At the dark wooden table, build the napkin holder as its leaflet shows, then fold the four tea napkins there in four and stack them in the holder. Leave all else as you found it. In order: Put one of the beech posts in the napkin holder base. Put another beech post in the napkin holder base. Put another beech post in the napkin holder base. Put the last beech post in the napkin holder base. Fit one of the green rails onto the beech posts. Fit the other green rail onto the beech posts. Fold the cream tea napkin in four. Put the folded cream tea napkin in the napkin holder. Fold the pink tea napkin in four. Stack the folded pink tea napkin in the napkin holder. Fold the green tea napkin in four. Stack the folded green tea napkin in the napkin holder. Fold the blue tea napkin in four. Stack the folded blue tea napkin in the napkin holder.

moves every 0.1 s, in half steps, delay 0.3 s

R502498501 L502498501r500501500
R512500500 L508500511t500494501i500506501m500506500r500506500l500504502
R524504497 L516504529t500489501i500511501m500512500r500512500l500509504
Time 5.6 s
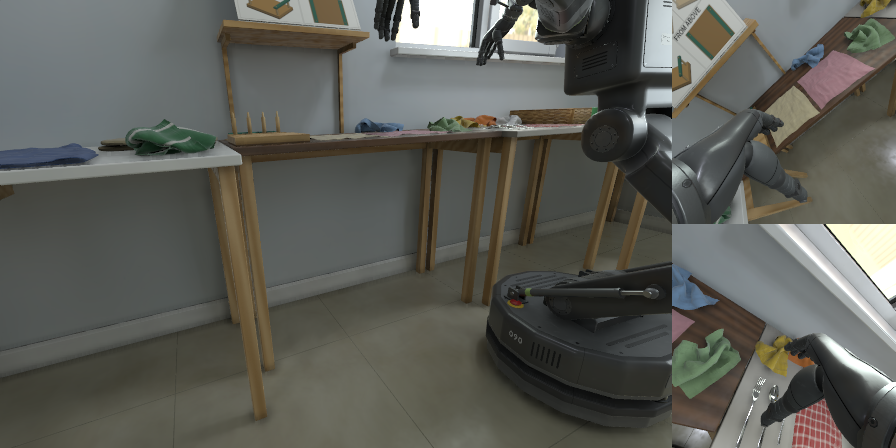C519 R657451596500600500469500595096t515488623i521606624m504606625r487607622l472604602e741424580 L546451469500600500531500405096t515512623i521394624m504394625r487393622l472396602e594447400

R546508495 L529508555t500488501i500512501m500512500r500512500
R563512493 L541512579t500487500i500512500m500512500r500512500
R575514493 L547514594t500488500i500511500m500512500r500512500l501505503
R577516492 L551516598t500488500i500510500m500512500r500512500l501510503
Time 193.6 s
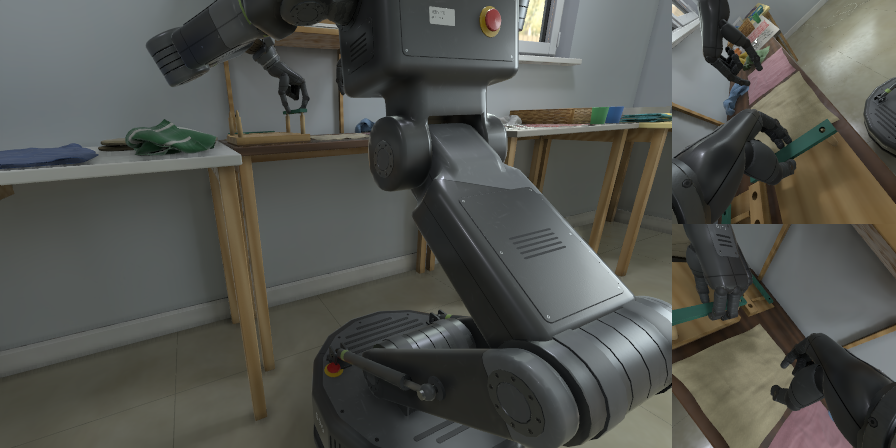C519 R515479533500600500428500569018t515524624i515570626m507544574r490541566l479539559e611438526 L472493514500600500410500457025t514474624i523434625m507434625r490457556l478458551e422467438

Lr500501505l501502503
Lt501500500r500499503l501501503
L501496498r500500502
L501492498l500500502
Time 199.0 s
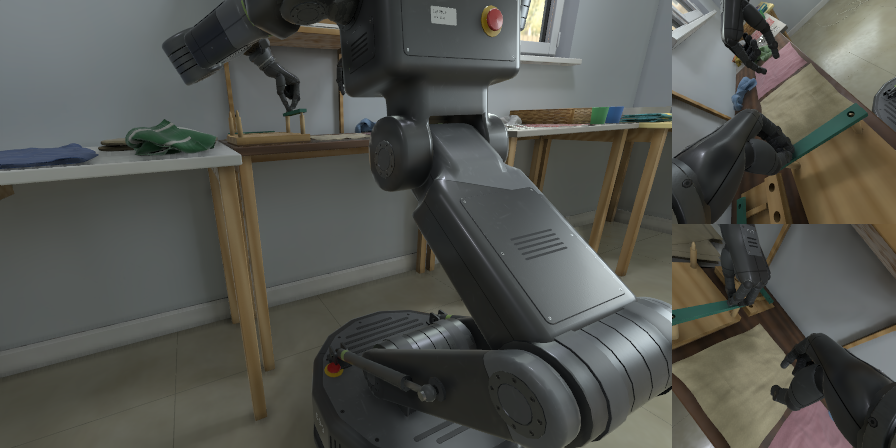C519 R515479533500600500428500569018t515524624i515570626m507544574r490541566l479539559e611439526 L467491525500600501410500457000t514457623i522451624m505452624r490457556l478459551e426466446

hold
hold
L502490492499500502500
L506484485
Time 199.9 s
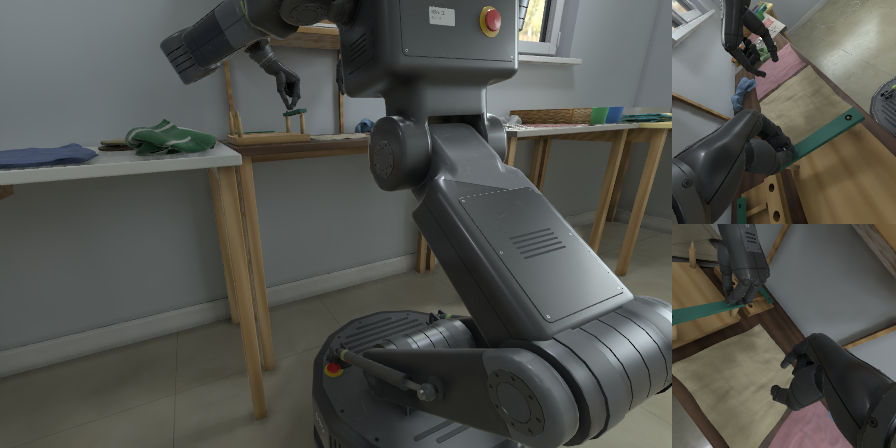C519 R515479533500600500428500569018t515524624i515570626m507544574r490541566l479539559e611438526 L467489523500600500410500457000t514457623i522451625m505452624r490457556l478459551e425465445

L525496450
L525496450t502487495i499507498m500505497r500499499l500499499
L524500452t501496498i500502499m501501499r500499498l500499498e485500469
L519504460t501501500i501501500m501499500r500500499l501500500
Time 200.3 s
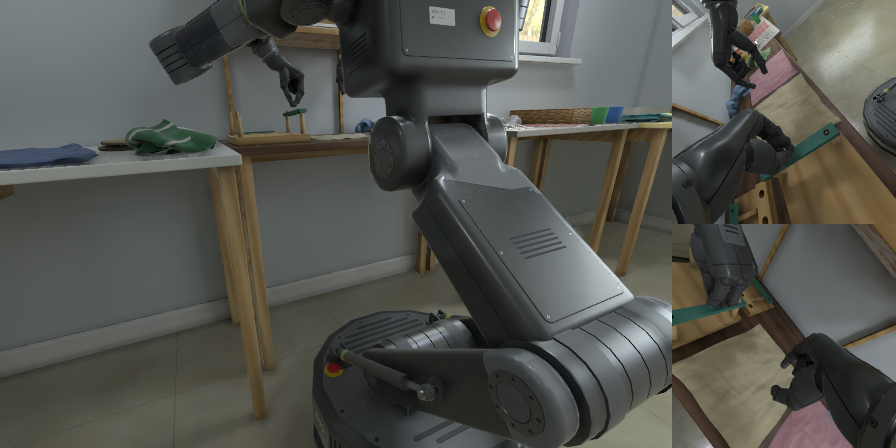C519 R515479533500600500428500569018t515524624i515570626m507544574r490541566l479539559e611438526 L472488514499600500410499457000t514457623i522451625m505452624r490457556l478459551e422466440

L514510471r500501502l501501502
R501500498 L509508484i500501500r500501504l501501503
Lr500501504l501501503
hold
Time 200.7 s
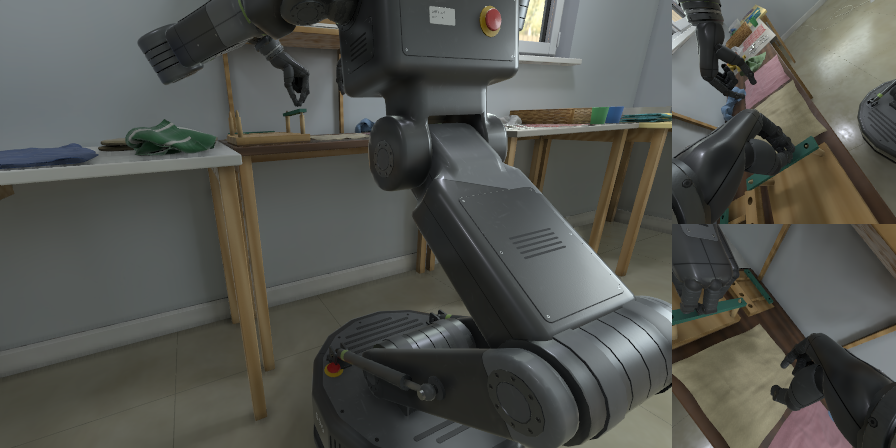C519 R515479533500600500428500569018t515524624i515570626m507544574r490541566l479539559e611438526 L476488505499600500410499457000t515458623i524450625m506451625r490457555l478458550e420466434

Ll500501502
Lt500498499
Lr500500501
L501502498
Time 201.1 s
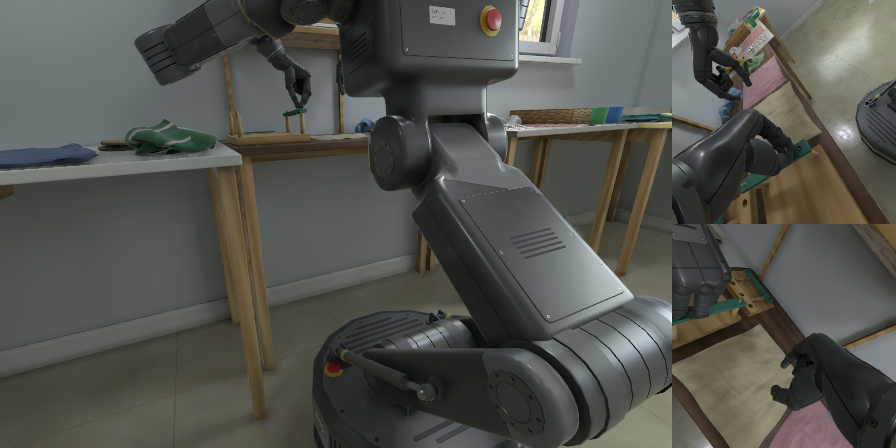C519 R515479533500600500428500569018t515524624i515570626m507544574r490541566l479539559e611438526 L477490504499600500410499457000t515459623i524450626m506450625r490458560l479460554e419467433

L501504498i499502499l501500500
L501506498m500501500
L501506498t500497500
L500510500
L498512499
L498514499t501491497i499505498m500505498
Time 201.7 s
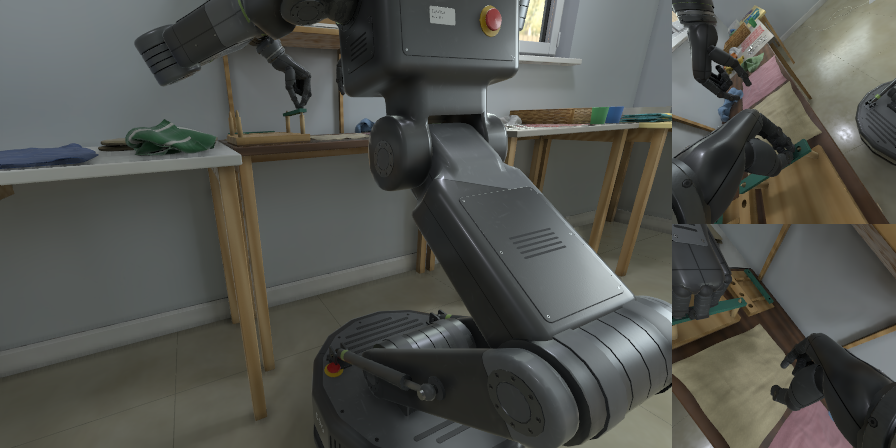C519 R515479533500600500428500569018t515524624i515570626m507544574r490541566l479539559e611438526 L477490504499600500410499457000t515459623i524450625m506450625r490458561l479460555e419467433

L500518500t502484494i498508497m499508496r500500499l500500499
L500518500t502482492i497509496m499508495r500499497l500499498
L501518498
L499518497t502486494i497508497m500508496r500499497l500499498
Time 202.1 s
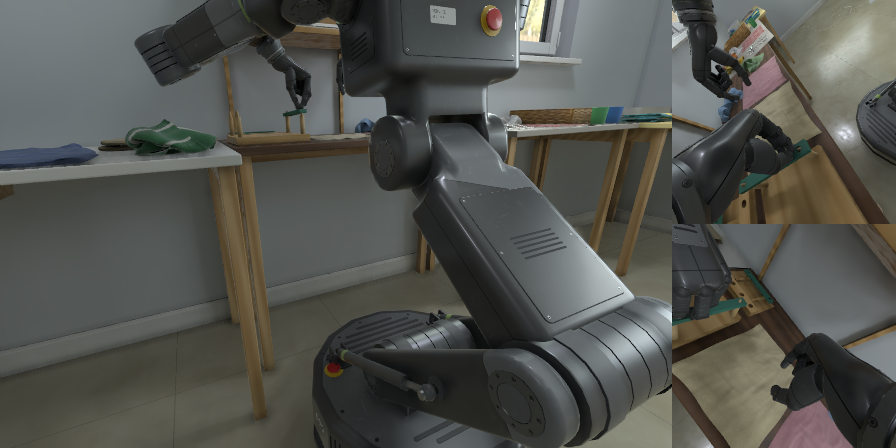C519 R515479533500600500428500569018t515524624i515570626m507544574r490541566l479539559e611438526 L477490504499600500410499457000t515458624i524450625m506451625r490458561l479460555e419468433

L499518497t501492497i498506498m500505498r500500499
L499520497t500497499i499503499m499503499r500501501l500500501
L499522497r500501502l501501502
L499524497r500501503l501501503
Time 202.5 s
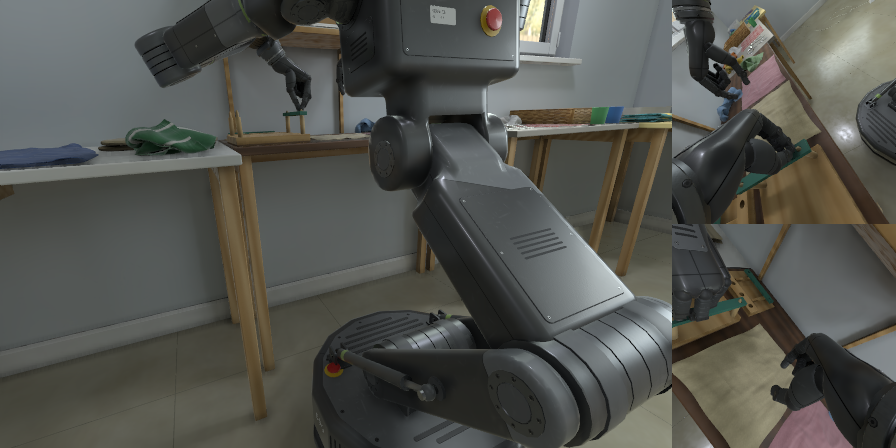C519 R515479533500600500428500569018t515524624i515570626m507544574r490541566l479539559e611438526 L477492504499600500410499457000t515456623i523451625m507452624r490457558l478459552e419468433

L498528499
L498530499
L496534498r500500501
L500500500500500500500
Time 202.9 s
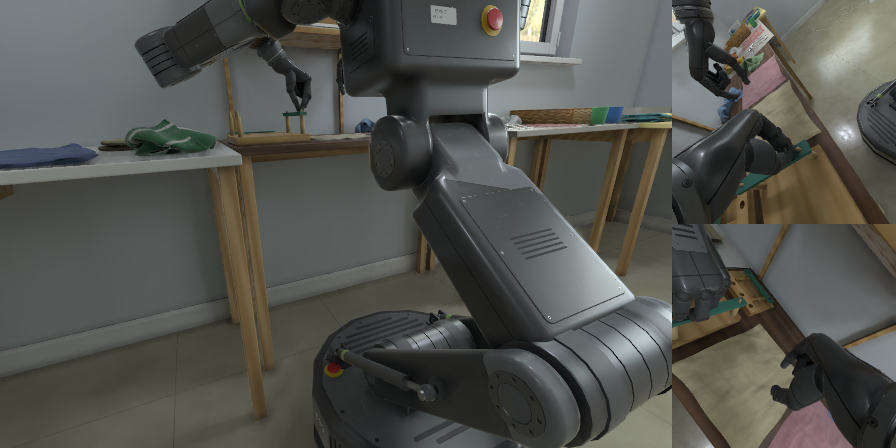C519 R515479533500600500428500569018t515524624i515570626m507544574r490541566l479539559e611438526 L477492504500600501410500457000t515457623i523451625m506452625r490458559l479460554e419469432

R499500502 L498500499
hold
hold
hold
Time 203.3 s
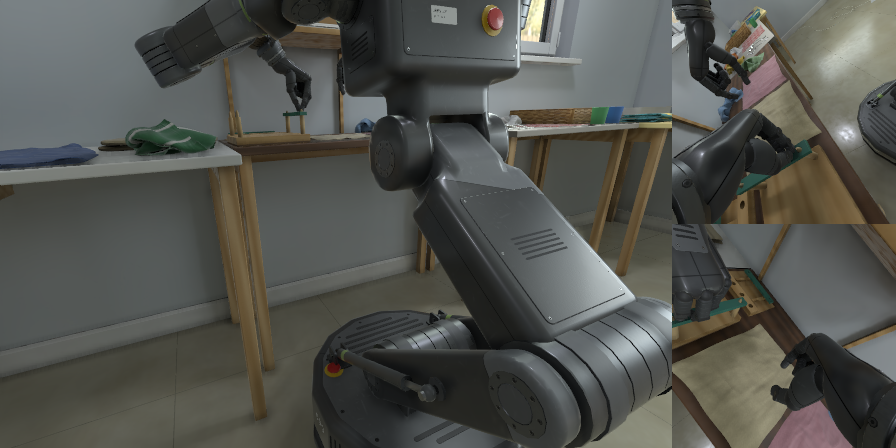C519 R515479533500600500428500569018t515524624i515570626m507544574r490541566l479539559e611439526 L477492504500600500410500457000t515458623i523451625m506452625r490459561l479460555e419469433

hold
L498496499499500502500
L495492502t500501500i500498500m501497500r500501501l500500501
L493488510499498502500t500511501i502486502m501486501r500500502l500501502
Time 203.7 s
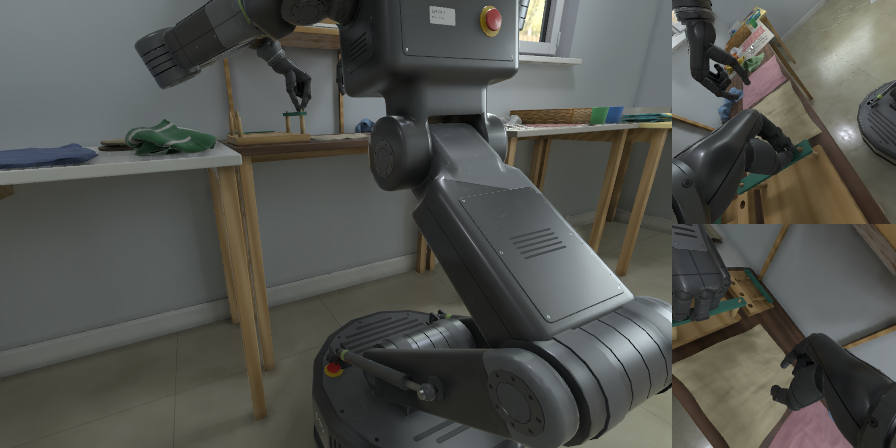C519 R515479533500600500428500569018t515524624i515570626m507544574r490541566l479539559e611438526 L477492504500600501410500457000t515458623i523450625m506452625r490459561l479460555e419469432

L491486516t500519501i502481501m500482501r500500502l500502503
L491490520t500518500i500481500m500481500r500500502
L488494523t500510500i499490499r500500502l500500502
L488498523t500504500i499496499r500500502
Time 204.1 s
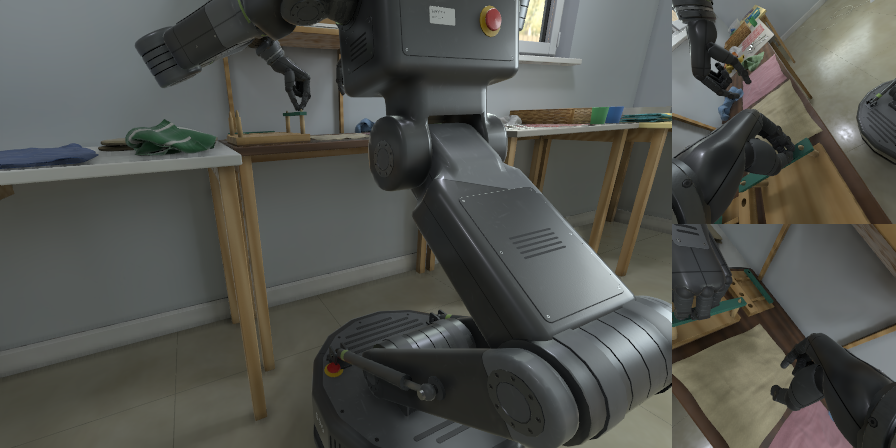C519 R515479533500600500428500569018t515524624i515570626m507544574r490541566l479539559e611438526 L476491505499600500410499457000t515460624i524446626m506447625r490459562l479460556e419468433

L488498523
L489498524r500501501
L488498523
L489498519
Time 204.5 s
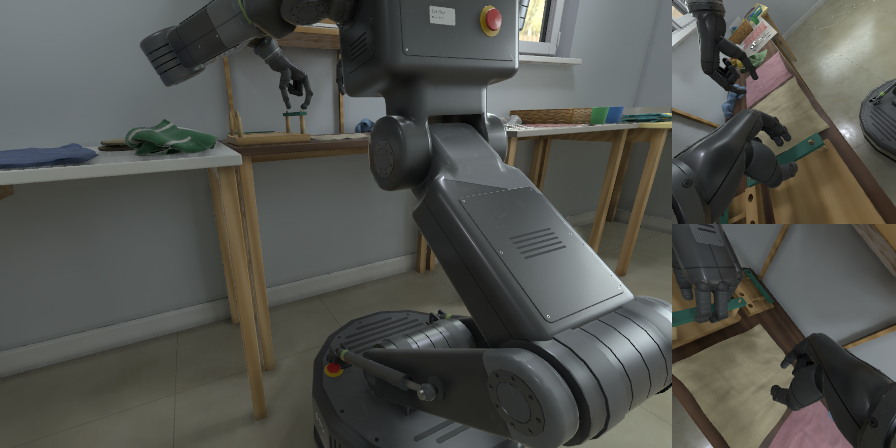C519 R515479533500600500428500569018t515524624i515570626m507544574r490541566l479539559e611438526 L474490509499600500410499456034t515477624i524429626m506429625r490459565l478461559e421467436

L492498514
hold
hold
hold
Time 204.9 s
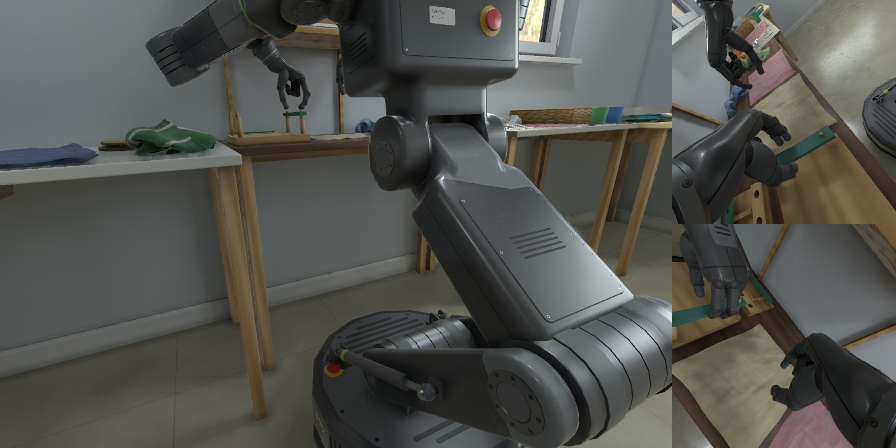C519 R515479533500600500428500569018t515524624i515570626m507544574r490541566l479539559e611438526 L471490513499600500410499456035t515478624i524429625m506428625r490460566l478461559e422467439

L501502498
L501508498
L503516499
L502520501501500498500
L502520501
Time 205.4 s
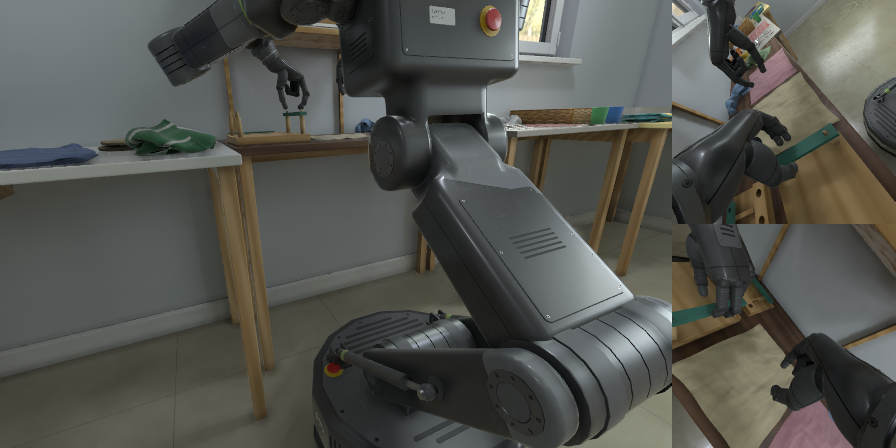C519 R515479533500600500428500569018t515524624i515570626m507544574r490541566l479539559e611438526 L471490515499600500410499456035t515478624i524429625m506428625r490460566l478461559e422467439

L503514499
L501506498
hold
L501498498
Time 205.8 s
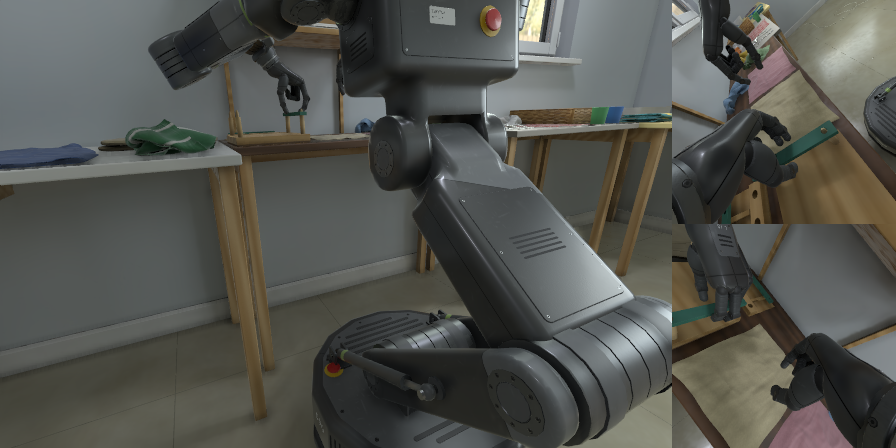C519 R515479533500600500428500569018t515524624i515570626m507544574r490541566l479539559e611438526 L471494515500600500410500456035t515478624i524429625m506428625r490460566l478461559e422469439

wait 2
L501498498500502500500t500495500i500505500m500504500
hold
Lt500495500i500505500m500504500
Lt500496500i500505500m500504500
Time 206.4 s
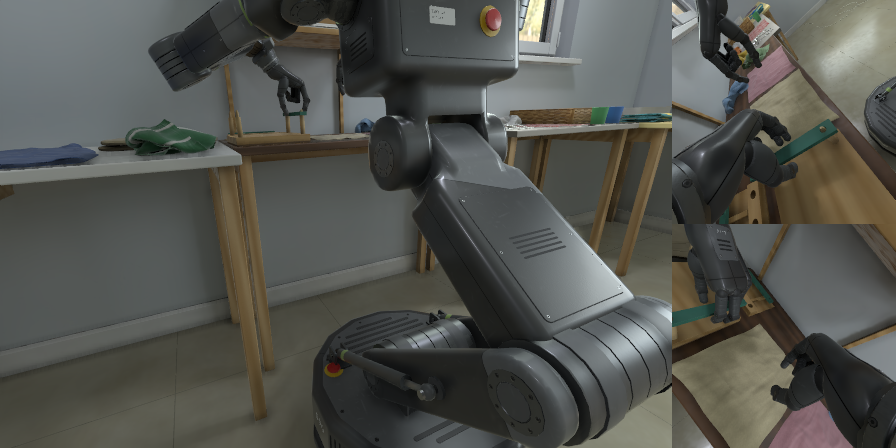C519 R515479533500600500428500569018t515524624i515570626m507544574r490541566l479539559e611438526 L471495515500600500410500456034t515478624i524429625m506429625r490460566l478461559e422469438

Lt500496500i500505500m500504500
Lt500496500i500506500m500504500
Lt500501500i500501500m500504500
Lt500499499i499502499m499500500
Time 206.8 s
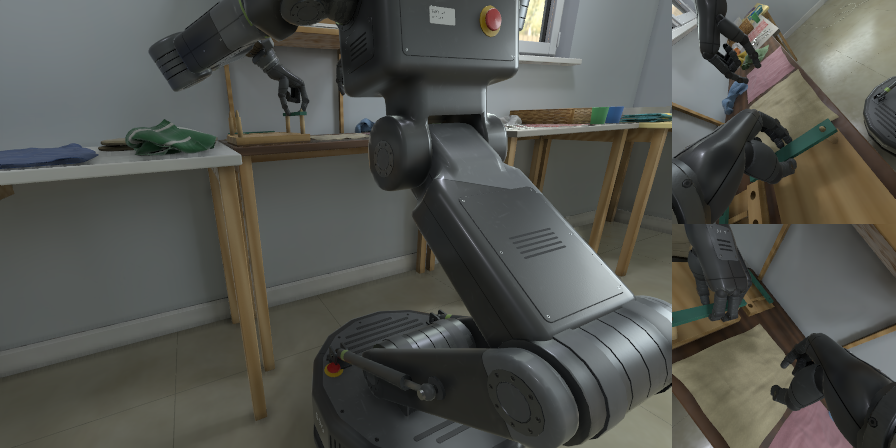C519 R515479533500600500428500569018t515524624i515570626m507544574r490541566l479539559e611438526 L471495515500600500410500457022t515471624i524435626m506434625r490460566l478461559e423469439

Lt500493498i499505498m500501499
Lt501487497i499507498m500503498r500500497l501499498
Lt501484496i499508498m500506498
Lt501486496r500500497l501499497
Lr500500497
Li499509497l500500498
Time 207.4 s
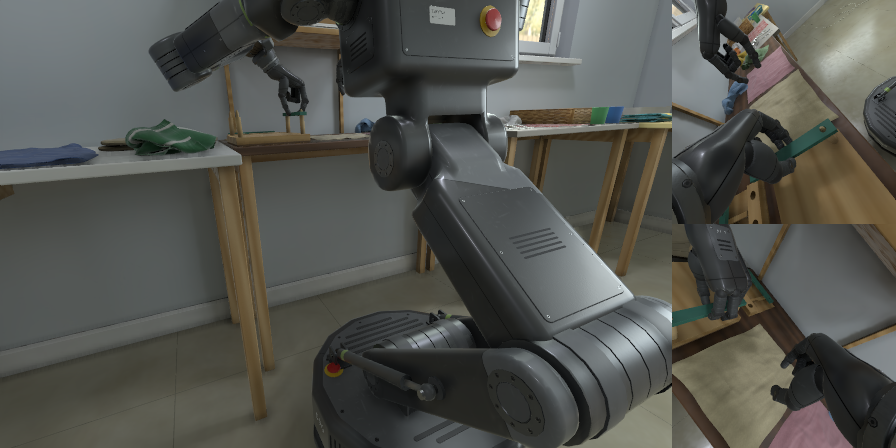C519 R515479533500600500428500569018t515524624i515570626m507544574r490541566l479539559e611438526 L471495515500600500410500457019t515470624i524437625m506437625r490460565l479461559e423469439

Lr500500497l500500498
hold
Lr500499497l500499498
hold
Li498508498l500499498
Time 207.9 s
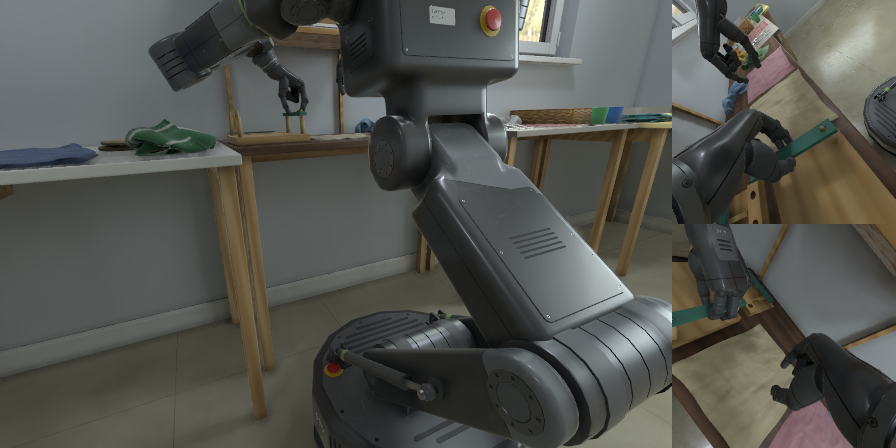C519 R515479533500600500428500569018t515524624i515570626m507544574r490541566l479539559e611438526 L471495515500600500410500457018t515470624i524438626m506437625r491460560l479460554e423469439

Lr499499498l500499498
hold
hold
Lr500498499
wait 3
L501496498
L501494498
hold
L501494498
L501494498
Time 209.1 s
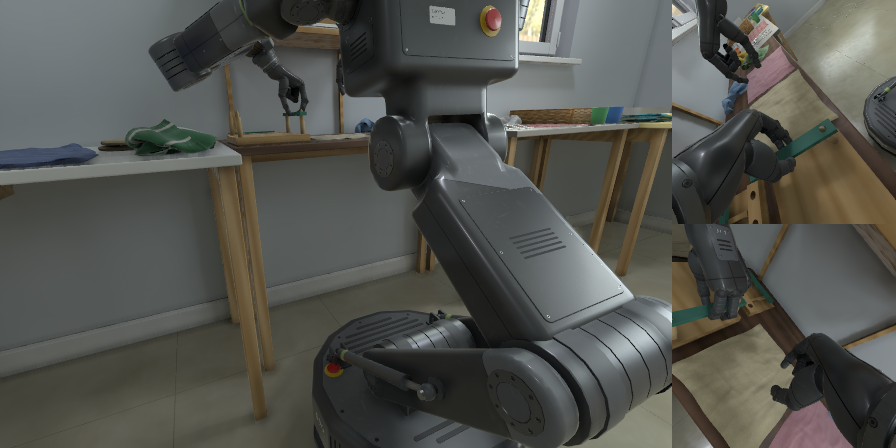C519 R515479533500600500428500569018t515524624i515570626m507544574r490541566l479539559e611438526 L471495515500600500410500457018t515470624i524437626m506437625r490457556l478458551e423469439

hold
L501494498
hold
hold
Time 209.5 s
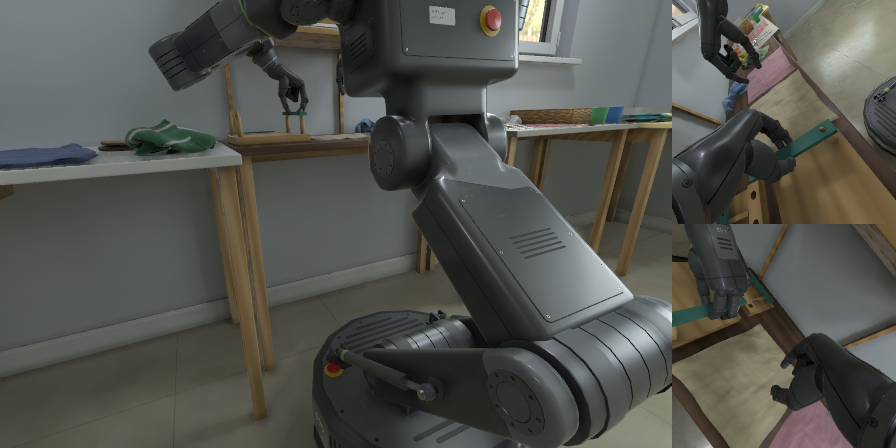C519 R515479533500600500428500569018t515524624i515570626m507544574r490541566l479539559e611438526 L471494515500600500410500457018t515469624i524437626m506437625r490457556l478458551e423469439

hold
hold
hold
L501498498
L501500498
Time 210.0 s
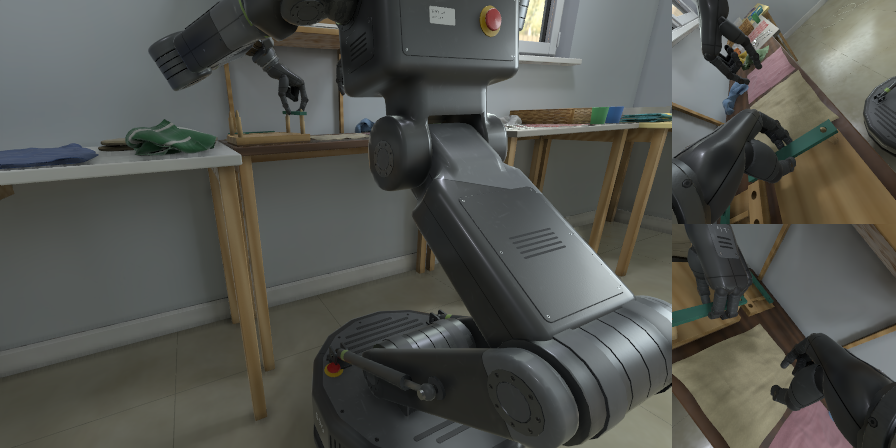C519 R515479533500600500428500569018t515524624i515570626m507544574r490541566l479539559e611438526 L471494515500600500410500457018t515469624i524437626m506437625r490457556l478458551e422469439

L501502498
L501504498
L501506498
L501506498
L501506498
L501508498
hold
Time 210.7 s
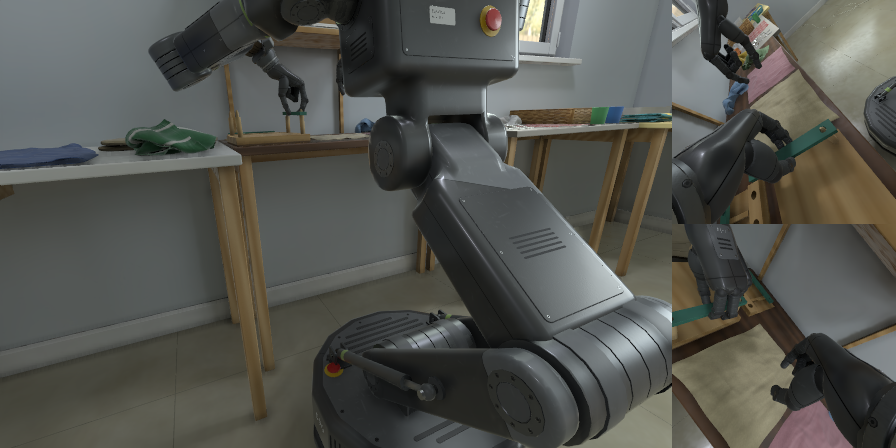C519 R515479533500600500428500569018t515524624i515570626m507544574r490541566l479539559e611438526 L471494515500600501410500457017t515469624i524437626m506437625r490457556l478458551e423469439

hold
hold
hold
hold
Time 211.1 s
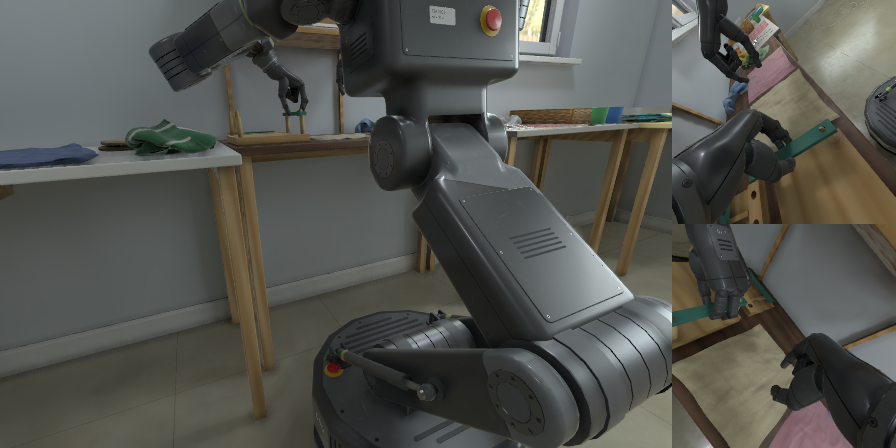C519 R515479533500600500428500569018t515524624i515570626m507544574r490541566l479539559e611438526 L471495515500600501410500457017t515469624i524437626m506437625r490457556l478458551e423470439

L502502496
L502500496
L502496496
L502494496
L502492496
L502492496
L502492496
L501492498
L501492498
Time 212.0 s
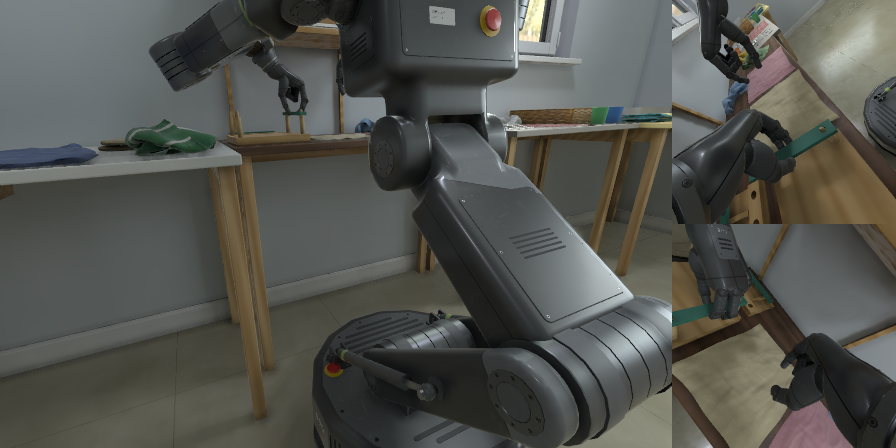C519 R515479533500600500428500569018t515524624i515570626m507544574r490541566l479539559e611438526 L471494515500600500410500457018t515469624i524437626m506437625r490457556l478458551e423469439

hold
hold
hold
hold
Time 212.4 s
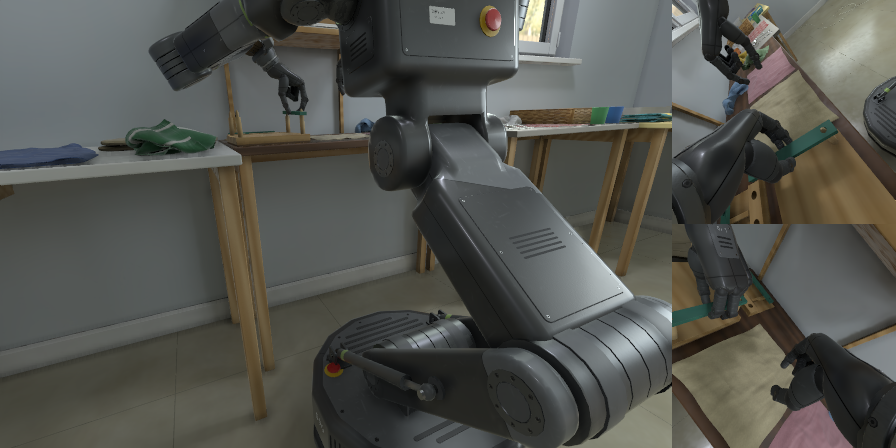C519 R515479533500600500428500569018t515524624i515570626m507544574r490541566l479539559e611438526 L471494515500600500410500457018t515469624i524437626m506437625r490457556l478458551e423469439

L500498500
hold
L501502498
L501502498
L501504498
L501504498
L501504498
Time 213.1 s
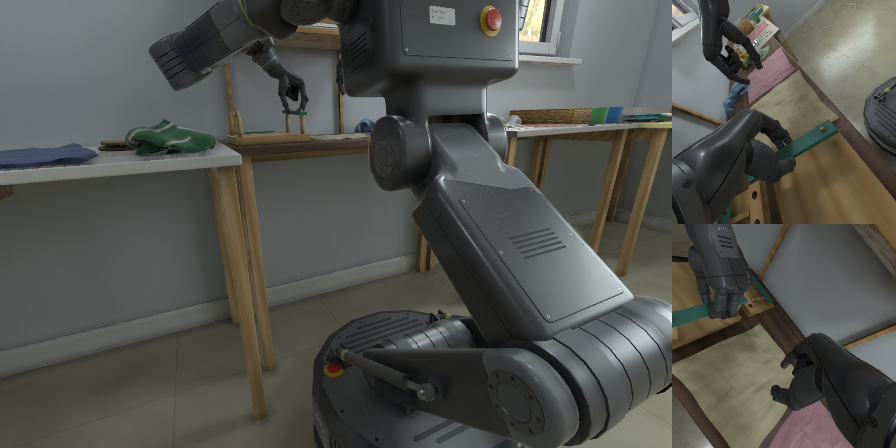C519 R515479533500600500428500569018t515524624i515570626m507544574r490541566l479539559e611438526 L471494515500600500410500457018t516469624i524437626m506437625r490457556l478458551e423469439

hold
hold
hold
hold
L502500496t501493499i500504499m500503499
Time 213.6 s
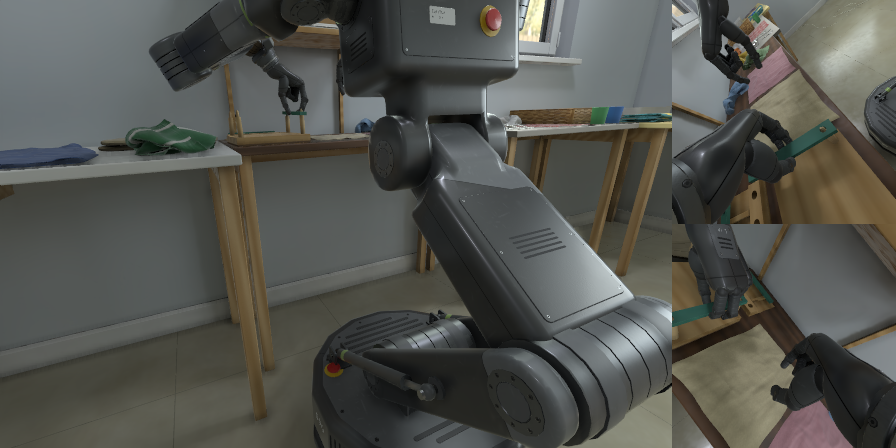C519 R515479533500600500428500569018t515524624i515570626m507544574r490541566l479539559e611438526 L471494515500600501410500457018t515470624i524437626m506437625r490457556l478458551e423469439

L502498496t500501500i500501500m500501500
Li500499500m500499500
Lt500501500i500498500m500498500
L502494496t500501500i500497500m500497500
L501488498t500502500i500497500m500497500
L500480500t500504500i500495500m500496500r500502504l500502502
L499474502l500501503e499482506
L499472506i500498499r500502507l501502506
L498474508
